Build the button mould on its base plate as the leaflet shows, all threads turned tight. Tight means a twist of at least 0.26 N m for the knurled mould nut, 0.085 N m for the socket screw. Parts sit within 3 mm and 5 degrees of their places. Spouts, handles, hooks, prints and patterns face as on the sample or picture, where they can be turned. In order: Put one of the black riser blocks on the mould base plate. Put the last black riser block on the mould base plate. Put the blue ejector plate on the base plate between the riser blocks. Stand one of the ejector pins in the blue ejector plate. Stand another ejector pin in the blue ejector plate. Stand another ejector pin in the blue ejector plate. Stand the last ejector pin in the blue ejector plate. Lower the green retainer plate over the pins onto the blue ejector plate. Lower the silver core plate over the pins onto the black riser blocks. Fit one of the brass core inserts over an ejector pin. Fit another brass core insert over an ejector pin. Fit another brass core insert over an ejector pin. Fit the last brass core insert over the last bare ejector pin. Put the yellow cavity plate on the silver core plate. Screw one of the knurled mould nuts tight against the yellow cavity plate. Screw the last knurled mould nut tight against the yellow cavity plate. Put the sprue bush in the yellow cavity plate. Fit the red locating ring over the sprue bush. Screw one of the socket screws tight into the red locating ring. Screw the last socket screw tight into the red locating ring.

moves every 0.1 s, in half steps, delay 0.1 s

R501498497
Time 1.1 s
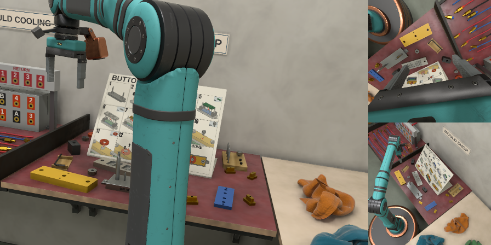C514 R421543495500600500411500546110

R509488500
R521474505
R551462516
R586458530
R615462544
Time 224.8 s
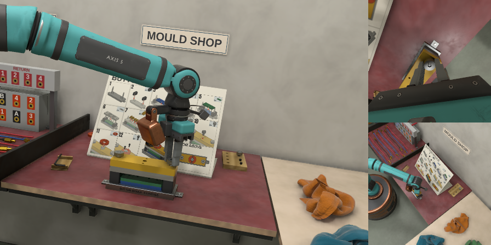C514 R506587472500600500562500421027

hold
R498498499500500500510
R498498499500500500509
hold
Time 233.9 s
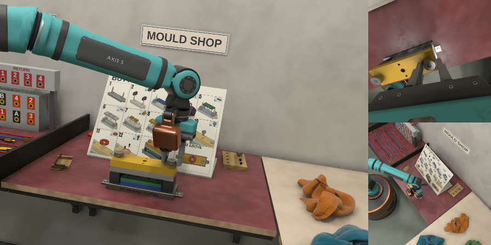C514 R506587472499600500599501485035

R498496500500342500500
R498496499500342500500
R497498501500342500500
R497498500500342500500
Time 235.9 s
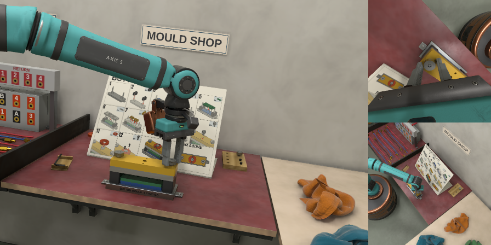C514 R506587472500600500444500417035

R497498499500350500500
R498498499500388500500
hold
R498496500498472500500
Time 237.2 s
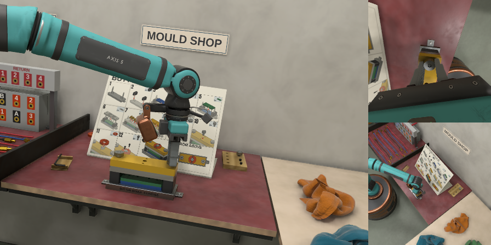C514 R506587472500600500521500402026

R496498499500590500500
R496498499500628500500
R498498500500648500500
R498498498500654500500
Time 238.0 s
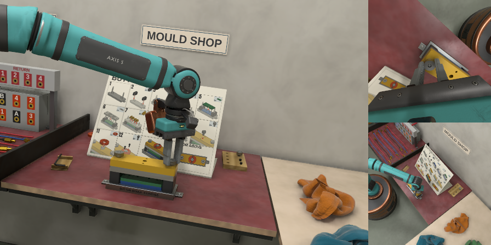C514 R506587472500600500418500443026

R498498499500656500500
R498498500500658500500
R498498500500658500500
R498498498500658500500
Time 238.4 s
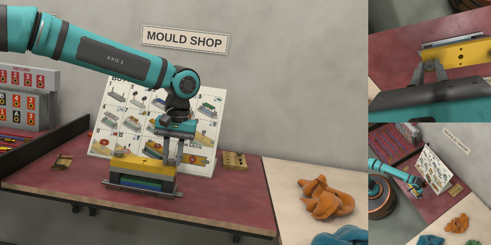C514 R506587472500600500402500522026

R497498499500656500500
R497498500500656500500
R497498500500658500500
R498498499500658500500
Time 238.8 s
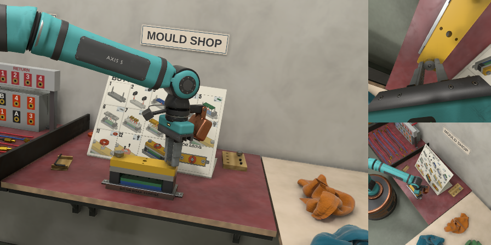C514 R506587472500600500451500587026

R498498499500658500500
R498498500500658500500
R498498498500658500500
R497498499500658500500
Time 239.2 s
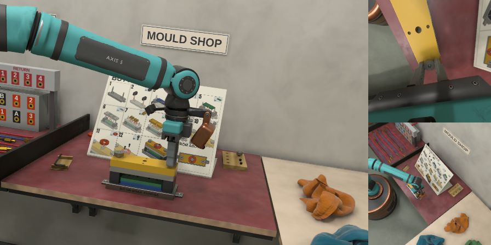C514 R506587472500600500531500595026

R497498499500658500500
R497498500500658500500
R498498499500658500500
R498498499500656500500
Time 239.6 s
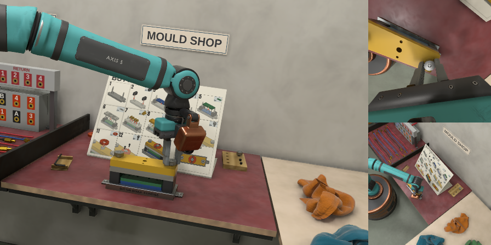C514 R506587472500600500591500540026

R498498500500656500500
R498498498500658500500
R498498498500650500500
R497498499500612500500
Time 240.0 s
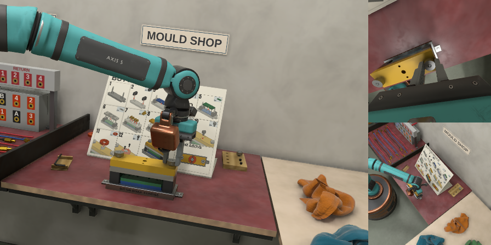C514 R506587472500600500592500460026

R497498500500566500500
hold
hold
hold
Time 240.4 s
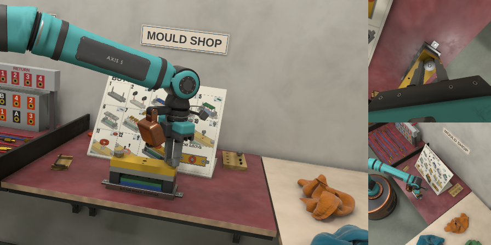C514 R506587472500600500563500422026

hold
R498498499500500500510
R498498499500500500509
hold
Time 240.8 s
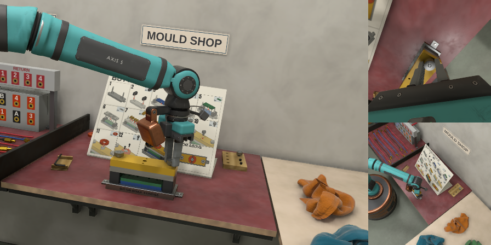C514 R506587472500600500562500421028

hold
R496496499500492500500
R496496499500456500500
R496496499500412500500
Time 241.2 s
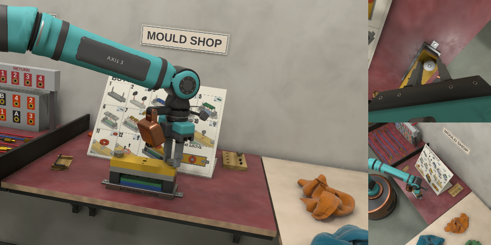C514 R506588472500600500563500422035

R498496499500376500500
R499498499500356500500
R497498499500350500500
R497498499500348500500
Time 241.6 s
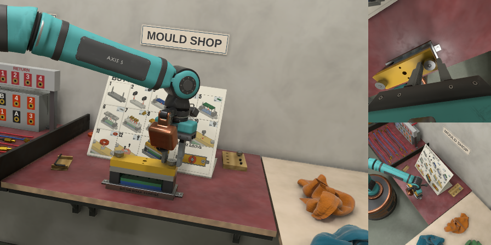C514 R506588472500600500596500473035

R498496500500348500500
R498496500500348500500
R498496500500348500500
R496498498501348498500
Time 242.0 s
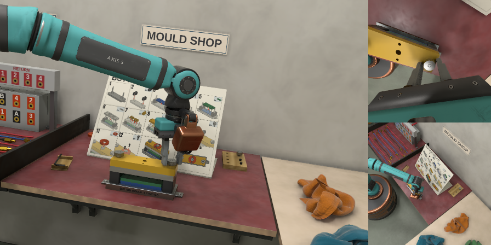C514 R506588472500600499581501559035

R497498498501348498500
R497498500501348499500
R497496499500346500500
R498496501500346500500
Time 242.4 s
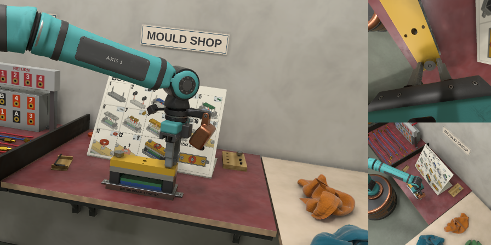C514 R506588472500600500513500599035

R498496498500346500500
R498496500500348500500
R498498499500348500500
R498498499500356500500
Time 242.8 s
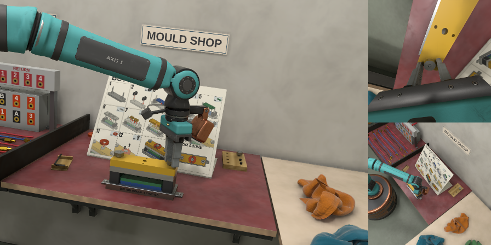C514 R506588472500600500445500584035

R498498499500392500500
R496496498500436500500
R497496499
hold
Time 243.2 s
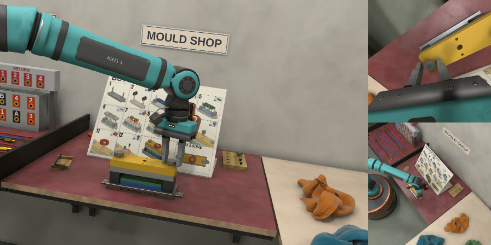C514 R506588472500600500409500541035

hold
hold
R497498499500500500465
hold
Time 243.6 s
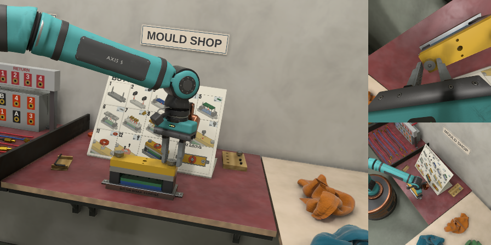C514 R506588472500600500408500540035

hold
hold
R497498499500506500500
R497498499500540500500
R497498499500578500500
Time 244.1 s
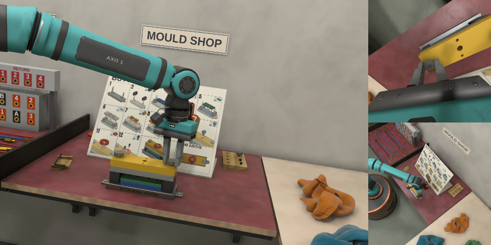C514 R506588472500600500409500541026

R497498499500610500500
R497498499500624500500
R497498500500630500500
R497498497500632500500
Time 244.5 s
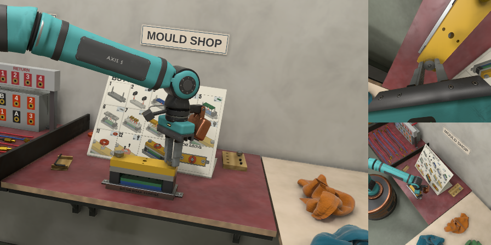C514 R506588472500600500451500587026

R497498498500634500500
R496498499500634500500
R496498499500634500500
R498498500500634500500
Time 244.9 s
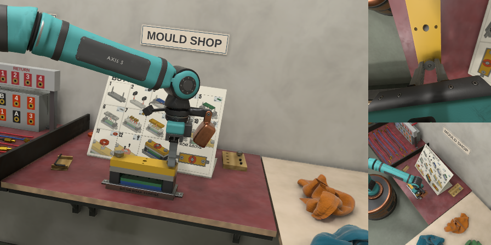C514 R506588472500600500519500598026

R498498498500634500500
R497498499500632500500
R497498499500618500500
R497498500500604500500
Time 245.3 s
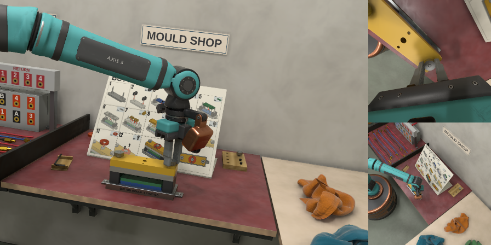C514 R506588472500600500572500569026

R497498500500592500500
R498498499500588500500
R498498499500586500500
R498498499500586500500
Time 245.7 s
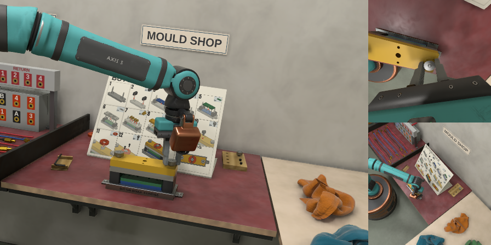C514 R506588472500600500596500528027

R498498500500588500500
R498498500500584500500
R498498498500562500500
R498498498500538500500
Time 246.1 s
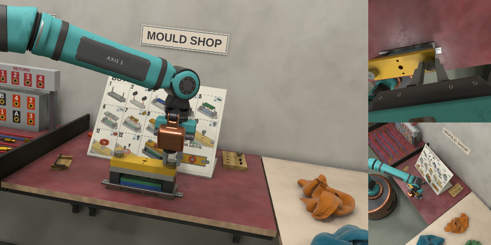C514 R506588472500600500598500481027

hold
hold
hold
hold
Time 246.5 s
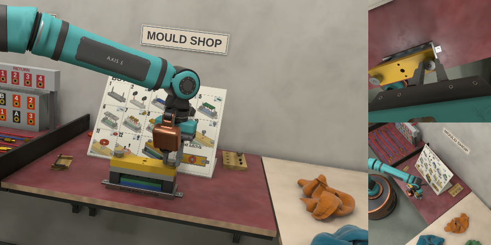C514 R506588472500600500597500476026

R498498499500504500518
hold
hold
hold
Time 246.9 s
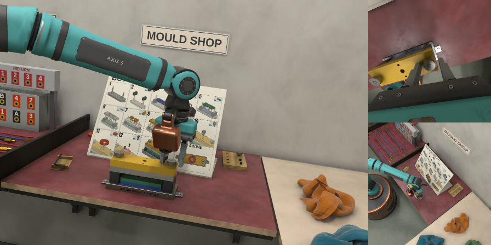C514 R506588472500600500597500474044

R498492501
R498476501
R505458503
R534446518503498497500
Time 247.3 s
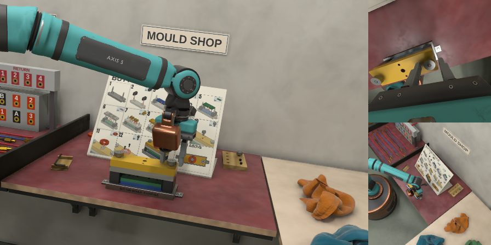C514 R506587472500600500597500474044

R568448536507494496500
R601462551512490497500
R620478562514488496500
R629488565516488496500
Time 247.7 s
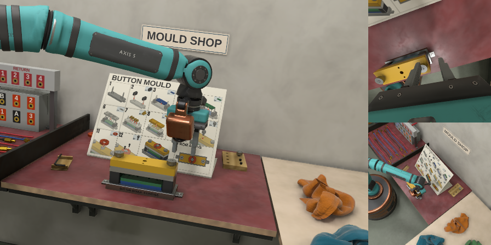C514 R516579477501600504597500477044

R631494569516488496500
R632496572518488496500
R629498577518488497500
R625500583518488497500
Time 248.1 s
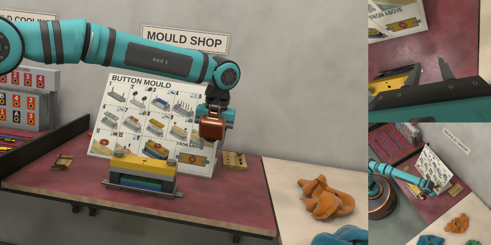C514 R537579488502599512599500483044

R620502588518488497500
R611506599520486497500
R603508608520486497500
R590512619520486496500
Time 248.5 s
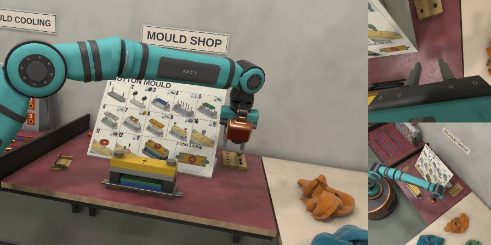C514 R557580504501597522600501491044

R578514628520486496500
R560518636522486496500
R545522642522486499500
R529524645522486499500
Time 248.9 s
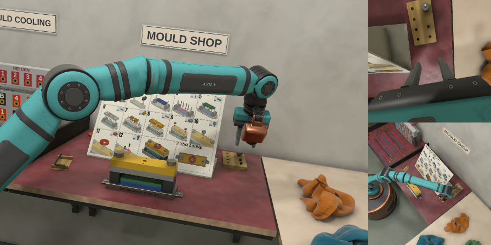C514 R568582521501595531600500498044

R518526650520486500500
R511526648520486500500
R509528644520486500500
R507530628518488501500
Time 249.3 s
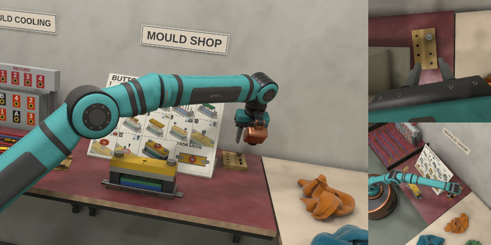C514 R571586544498592540600500505044

R503532608514490501500
R500530578510492501500
R500526548
R500516524
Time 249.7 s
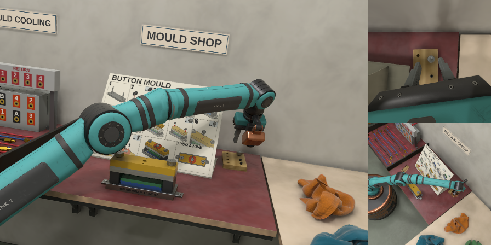C514 R572592560495589546599500511044

R497508510504500500500
hold
hold
hold
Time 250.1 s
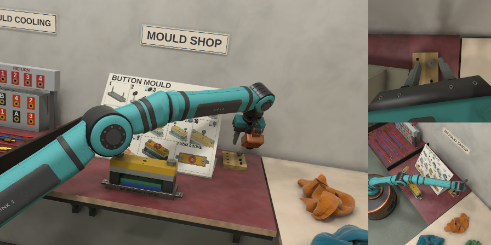C514 R572594562494588548599500511044

hold
R498510500
R498524502
R498540502
R498546502
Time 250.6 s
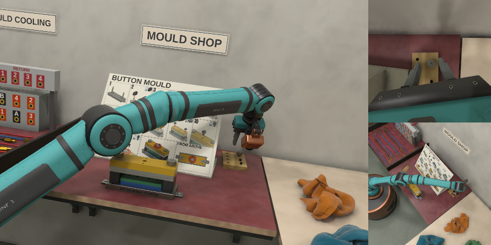C514 R572595562494588548599500511044

R498540500
R496530500
hold
R496506500
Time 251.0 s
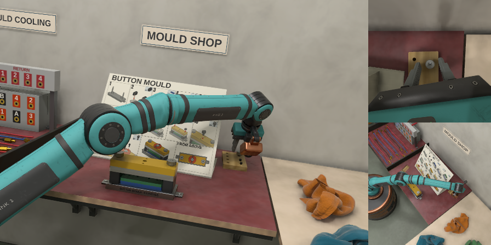C514 R572602563494588548599500511044

hold
hold
hold
R498496498500500500460
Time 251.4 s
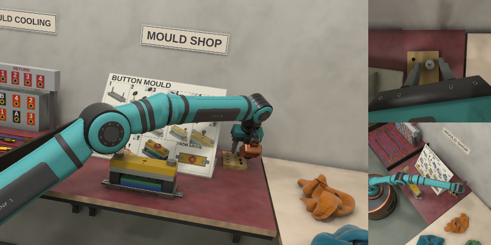C514 R572603563494588548599500511044

R498496498500500500460
R498496498500500500471
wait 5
R496486500
R496474500
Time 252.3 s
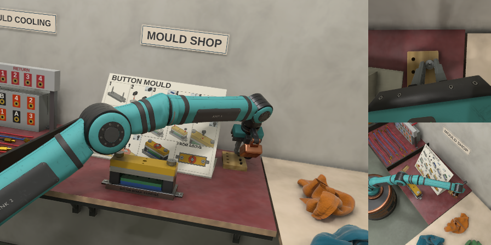C514 R572603563494588548599500511022

R496462498
R497452490
R494442461500498498500
R492434429
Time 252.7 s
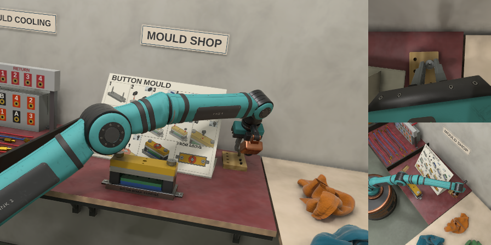C514 R572599562494588548599500511022

R488432394500496500500
R485434369500496500500
R483442357500494500500
R476446352
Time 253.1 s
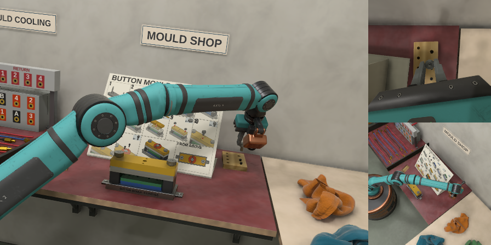C514 R571590549494588548599500512022

R467448352498494500500
R456452354
R440456360498494500500
R426460365
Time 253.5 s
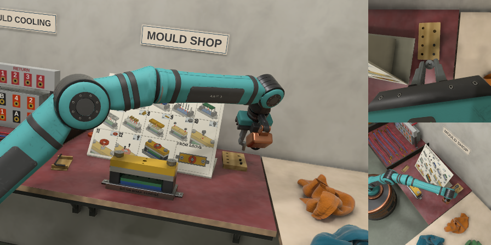C514 R566582525492588548599500516022

R409466374500494500500
R396470383
R384476395500494500500
R373480406
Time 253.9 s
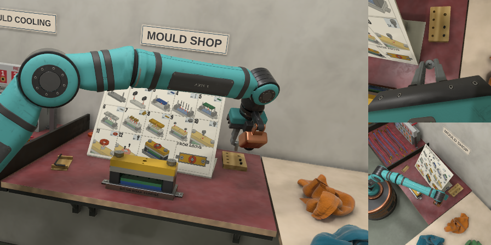C514 R553577506491587548598500518022

R363486418498496500500
R357490429498496500500
R354494434498496500500
R351496439
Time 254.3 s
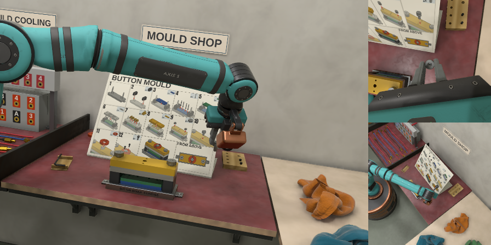C514 R533575493491588548598500520022

R351496442498496500500
R348498443500496502500
R351498443
R354500445500496502500
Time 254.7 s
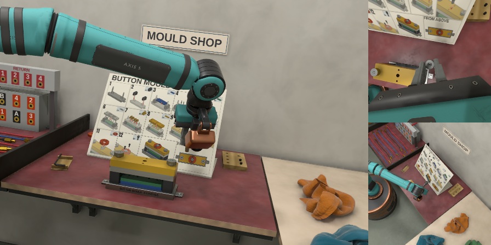C514 R511575484490588547598500522022

R368506450498496500500
R385514457498496500500
R419522471
R449526482
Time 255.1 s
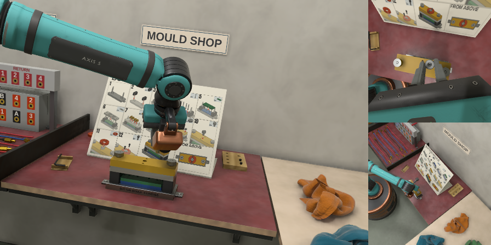C514 R491577477489588547597500523022

R476520490
R489510495
hold
hold
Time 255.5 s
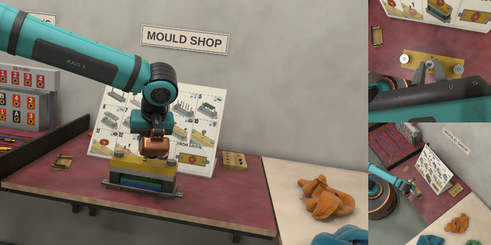C514 R487580475489588546597500524022

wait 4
R498502501
R498508501
R498512501
R496516501
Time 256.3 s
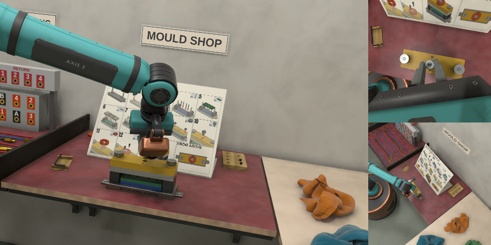C514 R487581475489588546597500524022

R496522499
R496526499
R498526500
R498520500
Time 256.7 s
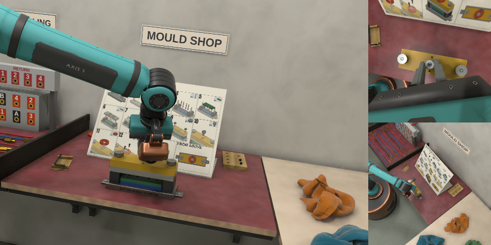C514 R486585476489588546597500524022

hold
hold
hold
hold
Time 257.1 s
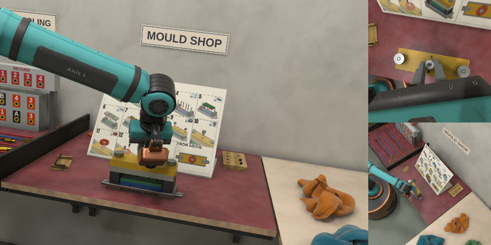C514 R487587476489588546597500524022

hold
R498500500500500500540
R498500500500500500540
R498498500500500500540
R496498499500500500520
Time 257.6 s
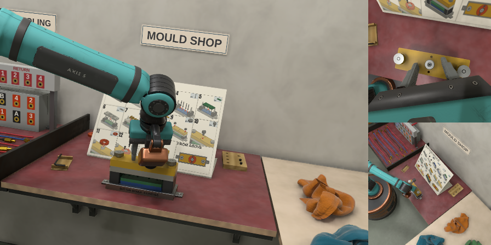C514 R487587476488588546597500524062

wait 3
R498496500
R498492500
R498476500
R493456502500496498500
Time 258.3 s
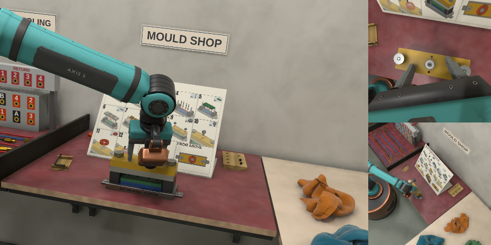C514 R486587476488588546597500524077

R470444523495484497500
R441442547487468495500
R411458571479452492500
R393476586474442488500
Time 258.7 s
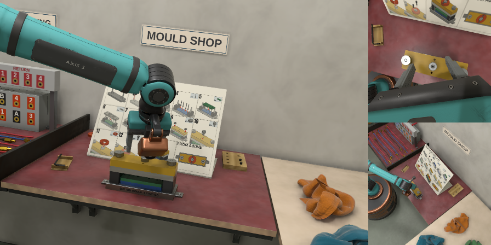C514 R483580478487589544595500530077

R385490593473436485500
R383496597475434483500
R382498598476434481500
R383498598478434479500
